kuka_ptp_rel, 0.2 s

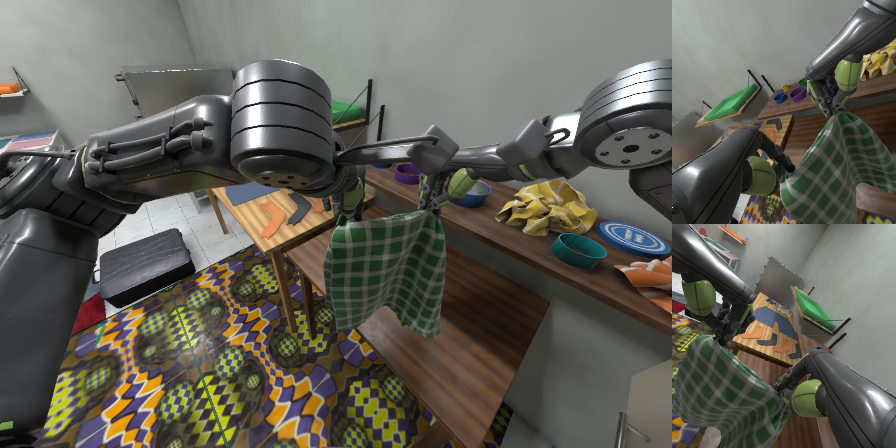R joints 95 59 -55 124 85 -81 43, 425 -162 1224, 14 17 -98, 89 42 20, 0, tips 11 53 121, 23 55 127, 4 66 124, -12 53 120, -27 56 109. L joints 105 20 -67 120 68 -100 84, 399 -28 1224, 17 -13 -98, -96 22 -19, 0, tips 10 -54 118, 22 -49 125, 5 -68 123, -13 -55 122, -28 -56 109. Torso joints 458. Base. Head 0 38. Camera 109 -1 1439, 79 0 -62, 0 -100 0

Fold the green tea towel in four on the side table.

R: PTP_REL {A1 2.18, A2 0.77, A3 0.54, A4 2.89, A5 0.68, A6 -2.46, A7 4.72}
L: PTP_REL {A1 0.49, A2 0.24, A3 1.55, A4 1.21, A5 1.73, A6 0.08, A7 -0.82}
